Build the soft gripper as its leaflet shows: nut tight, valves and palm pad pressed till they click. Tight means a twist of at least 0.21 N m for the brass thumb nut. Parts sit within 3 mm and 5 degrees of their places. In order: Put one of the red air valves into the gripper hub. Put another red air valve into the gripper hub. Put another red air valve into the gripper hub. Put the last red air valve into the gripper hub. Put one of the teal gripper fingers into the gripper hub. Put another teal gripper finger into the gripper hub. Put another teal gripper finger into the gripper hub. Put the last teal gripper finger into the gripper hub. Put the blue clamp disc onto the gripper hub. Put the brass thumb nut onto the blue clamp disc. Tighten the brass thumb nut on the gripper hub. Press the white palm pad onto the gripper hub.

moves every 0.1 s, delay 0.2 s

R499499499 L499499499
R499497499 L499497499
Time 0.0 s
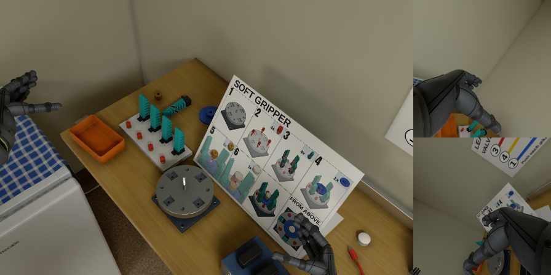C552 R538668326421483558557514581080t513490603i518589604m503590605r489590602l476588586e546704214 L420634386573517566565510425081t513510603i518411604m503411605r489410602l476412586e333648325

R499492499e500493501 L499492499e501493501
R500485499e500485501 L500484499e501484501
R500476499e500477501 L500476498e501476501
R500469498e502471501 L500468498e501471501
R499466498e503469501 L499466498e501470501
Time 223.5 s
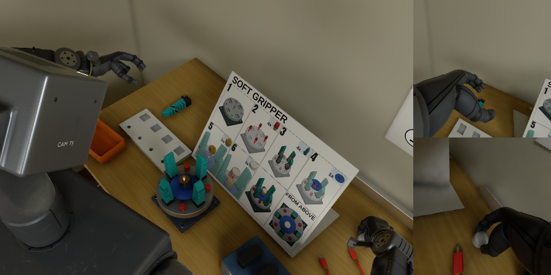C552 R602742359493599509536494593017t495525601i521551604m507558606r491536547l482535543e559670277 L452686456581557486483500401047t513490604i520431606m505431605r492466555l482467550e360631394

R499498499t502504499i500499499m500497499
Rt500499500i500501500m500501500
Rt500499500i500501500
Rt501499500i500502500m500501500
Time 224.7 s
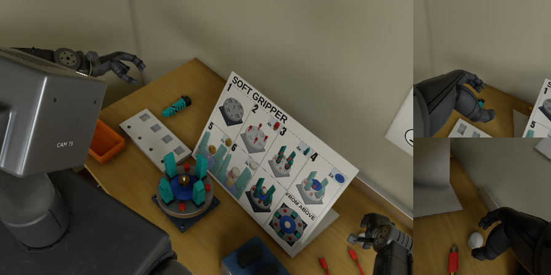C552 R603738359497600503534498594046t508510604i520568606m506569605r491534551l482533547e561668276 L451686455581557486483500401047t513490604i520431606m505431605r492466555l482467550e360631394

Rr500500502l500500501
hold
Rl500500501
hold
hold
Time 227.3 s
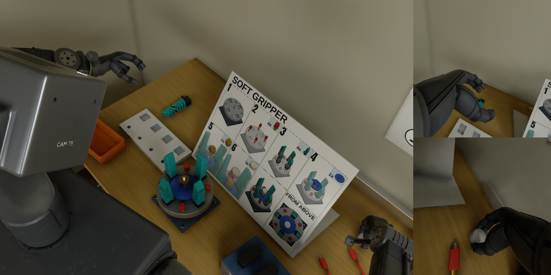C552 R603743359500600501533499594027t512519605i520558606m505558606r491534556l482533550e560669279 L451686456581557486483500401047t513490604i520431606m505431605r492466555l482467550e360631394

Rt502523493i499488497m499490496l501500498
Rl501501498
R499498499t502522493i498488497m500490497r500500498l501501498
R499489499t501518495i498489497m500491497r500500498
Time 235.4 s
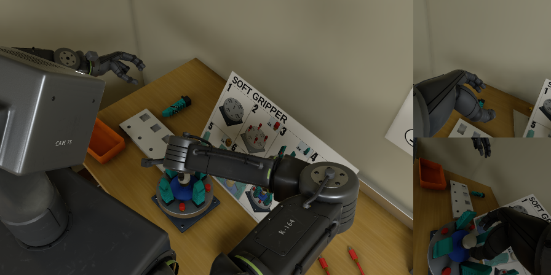C552 R485702389498600497508503600047t513509604i520569605m505569605r492535553l481534548e549641330 L451686456581557486483500401047t513490604i520431606m505431605r492466555l482467550e360631394

R511466494503505506500r500500501e514469489
R517475491505510511500r500499502l501499502e522486477
R524484489507513516500
R528489487508515518500
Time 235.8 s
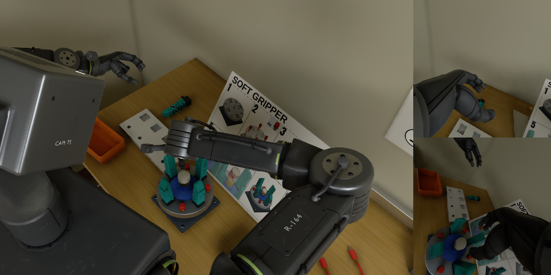C552 R487689388495600499510502599046t513510604i520569605m505569605r492534554l481534549e551631329 L451686456581557486483500401047t513490604i520431606m505431605r492466555l482467550e360631394

R530492486509516519500
R530494486509516519500e526524451
R530494486509516519500
R530495486509516519500
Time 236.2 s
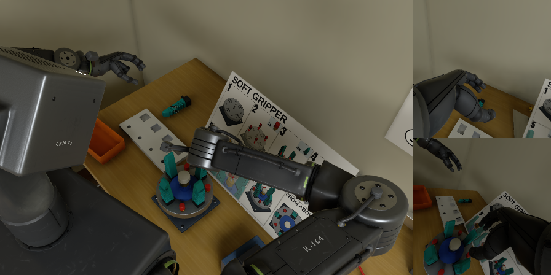C552 R495686385477597509526497596046t513510604i520569605m505569605r492534556l482533550e560633317 L451686456581557486483500401047t513490604i520431606m505431605r492466555l482467550e360631394

R530495486509516519500
R530495485509516519500
R530494485509516519500
R529495485509515519500
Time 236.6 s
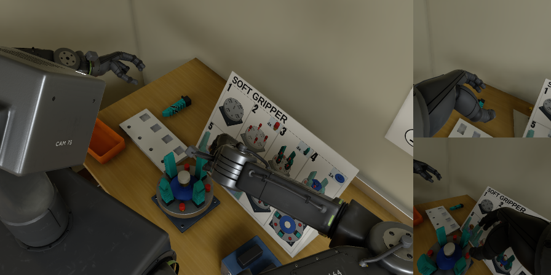C552 R503684382460588524543495590046t513510604i520569605m505569605r492533556l482533550e567640301 L451686456581557486483500401047t513490604i520431606m505431605r492466555l482467550e360631394

R527495487509514518500
R523496488508513516500
R516497492
R508498495503505506500
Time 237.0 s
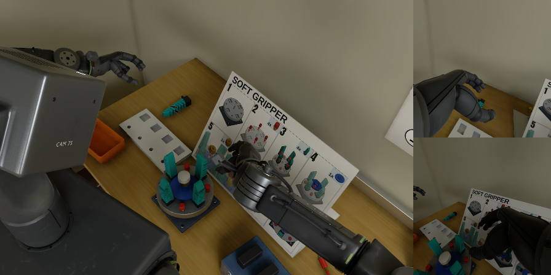C552 R512682378448576539558498581046t513510604i520569605m505569605r492533556l482533550e570644286 L451686456581557486483500401047t513490604i520431606m505431605r492466555l482467550e360631394

hold
hold
hold
hold
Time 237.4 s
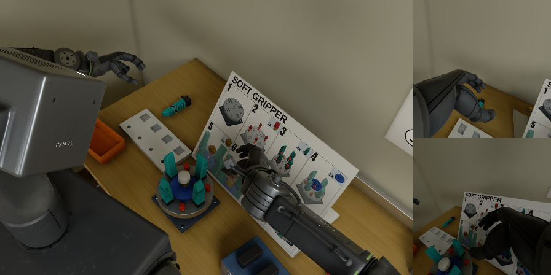C552 R515681377445571545563500578046t513510604i520569605m505569605r492533556l482533550e570646279 L451686456581557486483500401047t513490604i520431606m505431605r492466555l482467550e360631394

hold
hold
hold
hold
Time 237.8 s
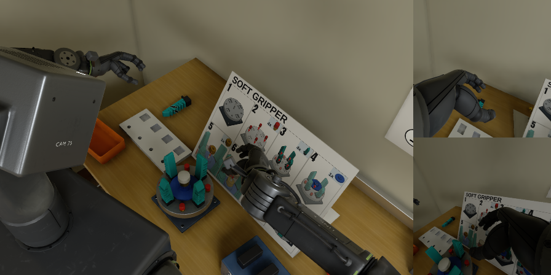C552 R515681377445571545563500578046t513510604i520569605m505569605r492533556l482533550e570646279 L451686456581557486483500401047t513490604i520431606m505431605r492466555l482467550e360631394

hold
hold
hold
hold
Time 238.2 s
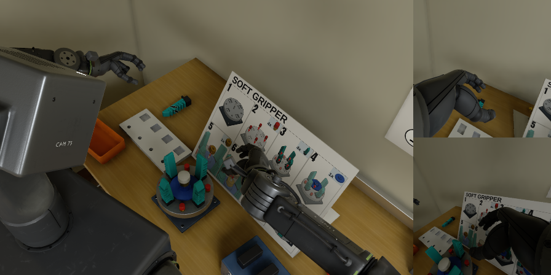C552 R515681377445571545563500578046t513510604i520569605m505569605r492533556l482533550e570646279 L451686456581557486483500401047t513490604i520431606m505431605r492466555l482467550e360631394

done
